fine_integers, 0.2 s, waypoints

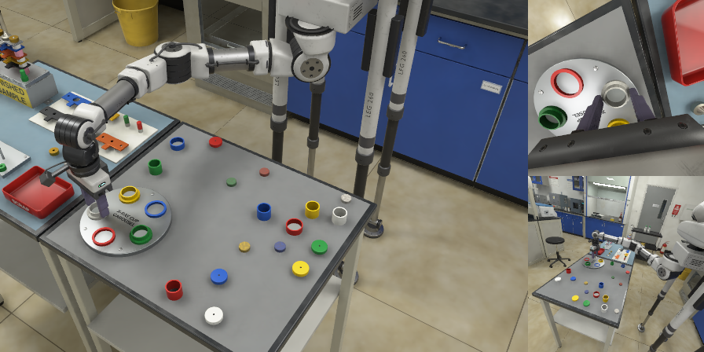R 847 -230 34, 1 0 -100, -18 -98 0, 48. Base. Camera 1393 579 972, -62 -39 -69, -53 85 0
84732,-23041,3445,31264,-2868,99,4777,0,0,0

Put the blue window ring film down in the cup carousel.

83838,-23016,4823,31264,-2862,105,5377,-2,16,1
